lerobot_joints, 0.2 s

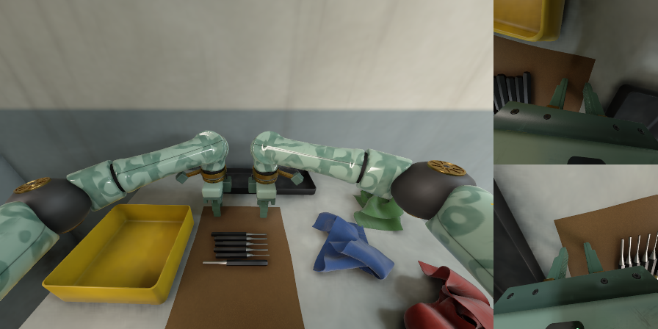R joints 107 14 -92 76 126 -108 6, 590 -50 858, 1 0 -100, -100 0 -1, 31. L joints 101 19 -82 79 123 -117 8, 594 90 857, 0 1 -100, 100 -1 0, 30. Torso joints 190. Base. Head 0 32. Camera 226 0 1244, 85 0 -52, 0 -100 0
{"right_j1.pos": 106.9, "right_j2.pos": 14.2, "right_j3.pos": -92.0, "right_j4.pos": 76.0, "right_j5.pos": 125.6, "right_j6.pos": -107.6, "right_j7.pos": 6.2, "right_grip.pos": 29, "left_j1.pos": 100.7, "left_j2.pos": 19.5, "left_j3.pos": -82.4, "left_j4.pos": 78.7, "left_j5.pos": 123.3, "left_j6.pos": -117.1, "left_j7.pos": 7.6, "left_grip.pos": 28, "t1.pos": 190.0, "forward.pos": 0.0, "left.pos": 0.0, "turn_left.pos": 0.0, "pan.pos": 0.0, "tilt.pos": 31.6}

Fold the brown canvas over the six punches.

{"right_j1.pos": 106.5, "right_j2.pos": 14.1, "right_j3.pos": -92.0, "right_j4.pos": 75.9, "right_j5.pos": 125.1, "right_j6.pos": -107.3, "right_j7.pos": 6.0, "right_grip.pos": 29, "left_j1.pos": 100.3, "left_j2.pos": 19.5, "left_j3.pos": -82.4, "left_j4.pos": 78.8, "left_j5.pos": 122.9, "left_j6.pos": -116.8, "left_j7.pos": 7.4, "left_grip.pos": 28, "t1.pos": 190.0, "forward.pos": 0.0, "left.pos": 0.1, "turn_left.pos": 0.0, "pan.pos": -0.1, "tilt.pos": 31.6}
